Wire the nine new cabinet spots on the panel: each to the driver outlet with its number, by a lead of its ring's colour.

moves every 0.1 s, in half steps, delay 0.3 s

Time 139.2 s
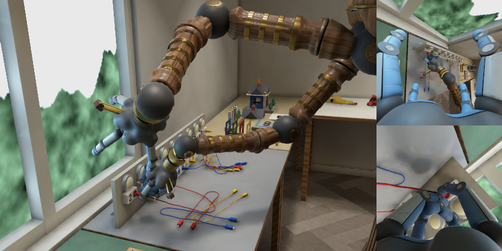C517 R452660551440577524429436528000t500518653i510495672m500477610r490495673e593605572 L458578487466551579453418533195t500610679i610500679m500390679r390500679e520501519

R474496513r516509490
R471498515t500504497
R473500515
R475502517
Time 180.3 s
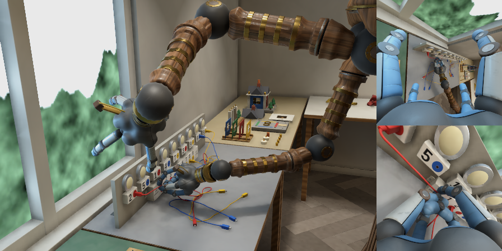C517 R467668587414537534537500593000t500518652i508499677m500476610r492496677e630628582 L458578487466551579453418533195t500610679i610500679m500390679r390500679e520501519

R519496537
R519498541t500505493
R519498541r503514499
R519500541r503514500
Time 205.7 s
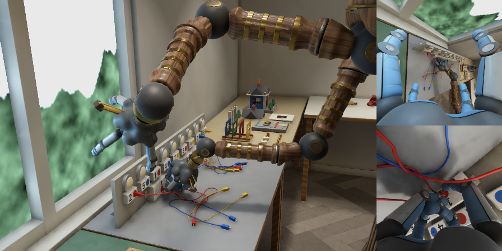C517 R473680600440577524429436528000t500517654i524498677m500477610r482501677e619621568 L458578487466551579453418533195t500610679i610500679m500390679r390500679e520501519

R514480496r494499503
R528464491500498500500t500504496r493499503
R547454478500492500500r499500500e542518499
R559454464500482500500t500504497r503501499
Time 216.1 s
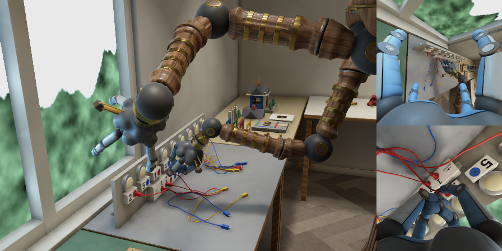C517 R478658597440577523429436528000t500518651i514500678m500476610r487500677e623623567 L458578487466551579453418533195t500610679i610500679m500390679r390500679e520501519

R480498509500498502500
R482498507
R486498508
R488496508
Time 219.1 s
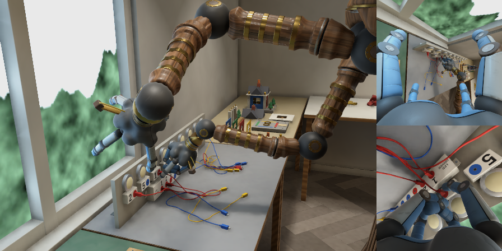C517 R471660600439576523429434527000t500518651i523500679m500476610r478500679e617620566 L458578487466551579453418533195t500610679i610500679m500390679r390500679e520501519

hold
Rt500504497i491500500r509500500
Ri482500490r518500490
Rt500504498i481500490r519500490
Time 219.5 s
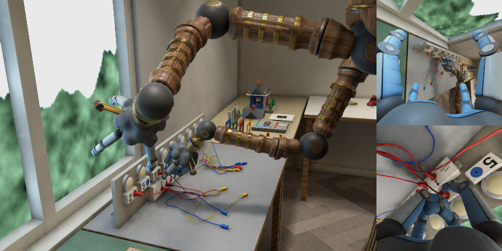C517 R473661599440576523429436528000t500518650i523500679m500476610r478500679e618620566 L458578487466551579453418533195t500610679i610500679m500390679r390500679e520501519

Ri482500489r518500489
Ri483500488r517501488
Rt500505493r517502487
hold
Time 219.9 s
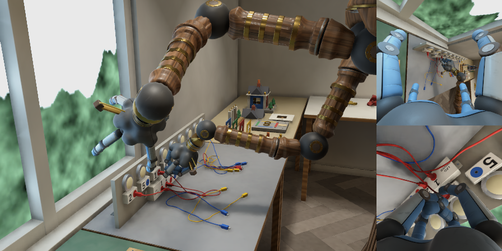C517 R473661599440576523429436528000t500518653i511500674m500476610r490499674e618620566 L458578487466551579453418533195t500610679i610500679m500390679r390500679e520501519

Rr517502488
hold
hold
R496494506500500500500
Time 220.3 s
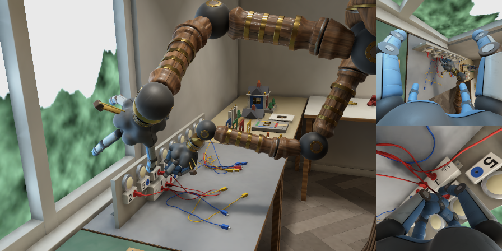C517 R473661599440577524429436528000t500519650i510500674m500476610r490499673e618620566 L458578487466551579453418533195t500610679i610500679m500390679r390500679e520501519

R490492510
R482492511
R476494513
R473494515t500504498
R473494515t500504498
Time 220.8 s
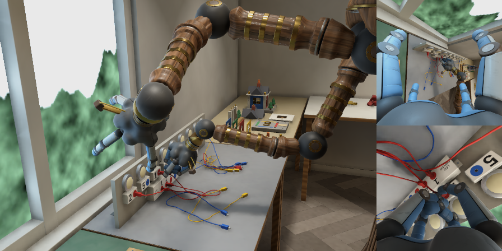C517 R472660600440577524429436528000t500518651i510497673m500476610r490496673e617620566 L458578487466551579453418533195t500610679i610500679m500390679r390500679e520501519

R472496511500502502500
R472500511t500505493
R474502513
R478504513
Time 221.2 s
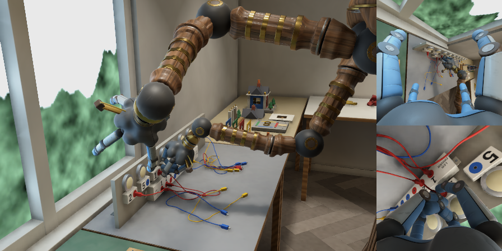C517 R469659601441577523428437528000t500517653i510488672m500476610r490488672e613617566 L459578487466551579453418533195t500610679i610500679m500390679r390500679e520501519

R477502515
R477500517
R477500515
R480500511
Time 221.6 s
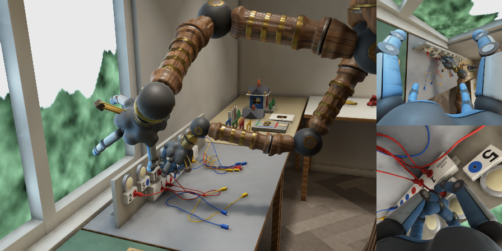C517 R468659601442578523428437529000t500519650i510486671m500476610r490485671e611616566 L459578487466551579453418533195t500610679i610500679m500390679r390500679e520501519

R488502508
R500504504
R508506500
R512504498
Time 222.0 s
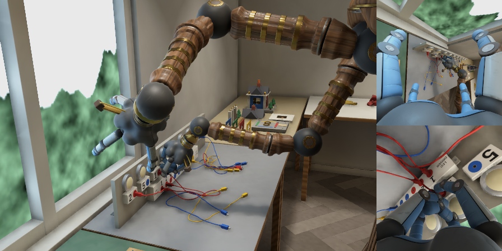C517 R468659601442578523427437529000t500518651i510485671m500476610r490484671e610616566 L458578487466551579453418533195t500610679i610500679m500390679r390500679e520502519

R508500500
Rt500505495r518506489
Rt500505494i483503489r518505488
R500496502
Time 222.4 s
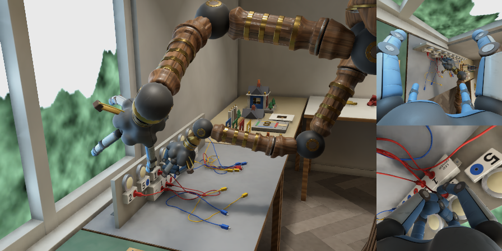C517 R470660600441577524428436529000t500518651i510495673m500476610r490495672e614619566 L458579487466551579453418533195t500610679i610500679m500390679r390500679e520501519

Rt500505495r518504488
Ri509500500r491500500
Rt500504496
Rt500504496r491499500
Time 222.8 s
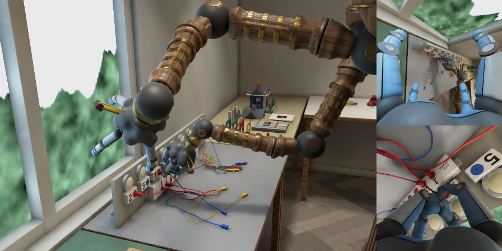C517 R471660600441577524429436529000t500519649i511496673m500476610r490496673e615619566 L458578487466551579453418533195t500610679i610500679m500390679r390500679e520501519

Rt500504497i509500500r491500500
Ri508502504r492502504
Rt500504497i503503504r497503504
Rt500504498i497503503r502503503
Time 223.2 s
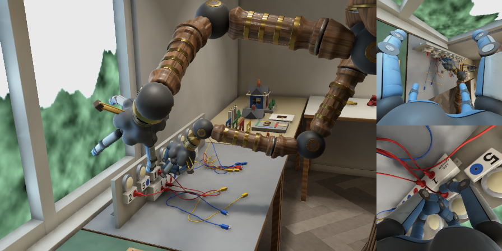C517 R470660600441577524429436529000t500518650i519496673m500476610r482495672e615619566 L458578487466551579453418533195t500610679i610500679m500390679r390500679e520501519

Rt500504496i497502502r503502502
Rt500505493i499501502r501502502
Rr499501502
hold
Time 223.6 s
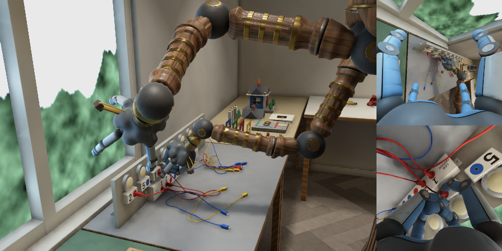C517 R470660600441577524429436529000t500518653i522499677m500476610r478499676e615619566 L458578487466551579453418533195t500610679i610500679m500390679r390500679e520501519

Rr500500501
hold
R508490498t500504496
R520472495t500504497
R539460485500494500500
R559454476500484500500t500504497
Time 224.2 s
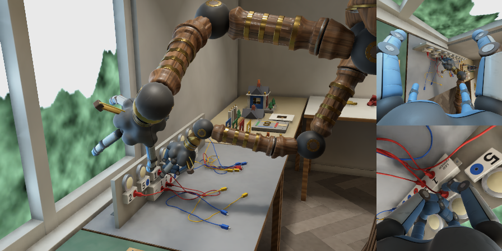C517 R471660600441577524429436529000t500519650i522499678m500476610r478500679e615619566 L458578487466551579453418533195t500610679i610500679m500390679r390500679e520501519

R567466474500472500500t500504497
R555492476500456500500t500504498e549526528
R543512479500446500500t500504497
R539518479498442500500t500505493
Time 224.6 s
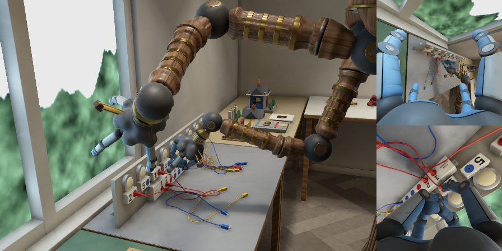C517 R480652596439577519427436522000t500518652i522499678m500476610r478500679e622623568 L458578487467551579453418533195t500610679i610500679m500390679r390500679e520501519

R539518481498442500500
R539516481500442500500
R537514479500442500500
R537516479498442500500
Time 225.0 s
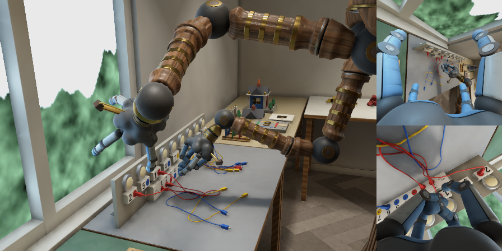C517 R489653591436577497424436496000t500518653i522499678m500476610r478500679e633628575 L458578487466551579453418533195t500610679i610500679m500390679r390500679e520501519

R537516481498440498500
R535516479498440498500
R533516477498442500500t500504497
R535516479498442500500
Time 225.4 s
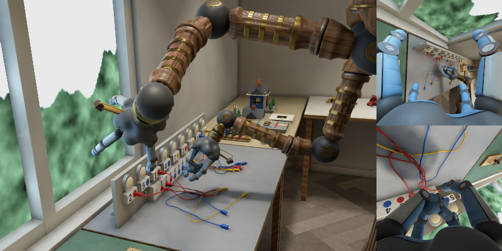C517 R497657585443577471432436464000t500519650i522499678m500476610r478500679e635630581 L458578487466551579453418533195t500610679i610500679m500390679r390500679e520501519

R535514479500442500500t500504498e450482498
R533514477500442500500
R533514473500442498500
R533514475500442498500t500505493
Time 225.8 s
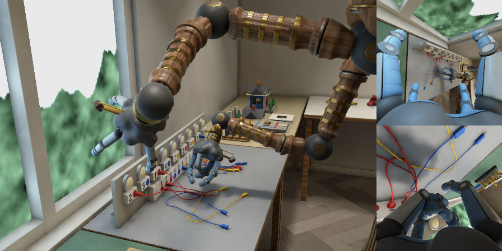C517 R506661579464577447458436436000t500518652i522499678m500476610r478500679e629628583 L458578487466551579453418533195t500610679i610500679m500390679r390500679e520501519

R533514475500442498500
R533514475500442498500t500505493
R529512477500448500500
R523508481500460500500
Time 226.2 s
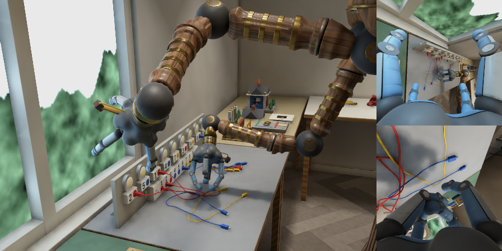C517 R514665573491577437490436424000t500518652i522499678m500476610r478500679e620624583 L458578487466551579453418533195t500610679i610500679m500390679r390500679e520501519

R519506485500470500500t500504496e475488523
R516506487500472500500t500504497e483490543
R518508487500472500500e482490551
R521508485500470500500t500504497e480486549
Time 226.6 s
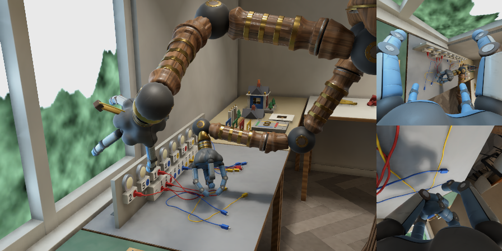C517 R520668568514577437517436425000t500519650i522499678m500476610r478500679e612620585 L458578487466551579453418533195t500610679i610500679m500390679r390500679e520501519

R521508483500468500500t500504497e476484545
R521508483498466500500t500504498e473480539
R519508485498470500500t500504497e473480531
R516506489500476500500t500505493e477482521
